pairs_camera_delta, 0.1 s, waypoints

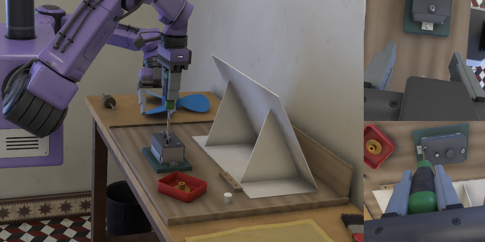R -30 -72 1501, -7 94 33, -38 -34 86, 30. L -69 -33 1702, 9 97 -24, -97 2 -26, 78. Base. Camera 1486, 7 -94 -34

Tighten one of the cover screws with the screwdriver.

R: position x=+1 y=+2 z=+2 rotation rx=-4.5 ry=+56.8 rz=+20.3 grip=-30 | L: position x=+0 y=+0 z=+0 | base forward=+0 left=+0 turn_left=+0.0
